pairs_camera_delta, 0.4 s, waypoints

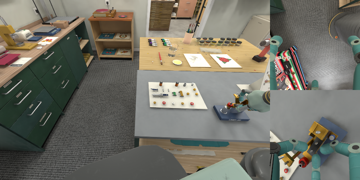R 547 77 590, 11 29 95, 0 96 -30, 23, tips 0 -25 133, 16 11 130, -11 9 130. L -519 63 175, 0 71 71, 95 -22 22, 142, tips 0 82 147, 71 -41 147, -71 -41 147. Base. Head -18 45. Camera 566, 0 -71 -71

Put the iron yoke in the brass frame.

R: position x=+0 y=-13 z=-16 grip=+2 thumb thumb_x=+0 thumb_y=+0 thumb_z=+0 index index_x=+0 index_y=+0 index_z=+0 middle middle_x=-4 middle_y=+2 middle_z=+1 | L: position x=-1 y=+1 z=+0 rotation rx=+0.1 ry=+0.0 rz=+0.0 | base forward=+0 left=+0 turn_left=+0.0 | head pan=+0.1 tilt=+0.0
